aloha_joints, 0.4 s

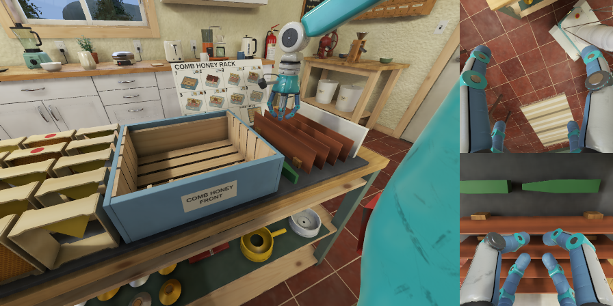R joints 56 89 -84 86 101 -60 74, 395 -576 139, -1 1 -100, 37 -93 -1, 26, tips 0 -20 123, 20 0 123, 0 20 123, -20 0 123. L joints 76 89 -39 122 -62 109 -31, 323 341 447, 0 0 -100, 0 -100 0, 126, tips 0 73 123, 73 0 123, 0 -73 123, -73 0 123. Torso joints 525. Base. Head -46 34. Camera 138 -63 358, 58 -59 -56, -72 -70 0
[1.319, 1.548, -0.688, 2.131, -1.084, 1.895, -0.550, 1.00, 0.000, 0.073, 0.123, 0.073, 0.000, 0.123, 0.000, -0.073, 0.123, -0.073, 0.000, 0.123, 0.983, 1.558, -1.466, 1.494, 1.759, -1.049, 1.294, 0.21, 0.000, -0.020, 0.123, 0.020, 0.000, 0.123, 0.000, 0.020, 0.123, -0.020, 0.000, 0.123, 0.525, 0.000, 0.000, 0.000, -0.800, 0.599]

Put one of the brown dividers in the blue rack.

[1.319, 1.549, -0.688, 2.131, -1.084, 1.895, -0.550, 1.00, 0.000, 0.073, 0.123, 0.073, 0.000, 0.123, 0.000, -0.073, 0.123, -0.073, 0.000, 0.123, 0.914, 1.475, -1.476, 1.418, 1.742, -0.971, 1.285, 0.21, 0.000, -0.021, 0.123, 0.020, 0.000, 0.124, 0.000, 0.020, 0.124, -0.020, 0.000, 0.124, 0.525, 0.000, 0.000, 0.000, -0.799, 0.599]
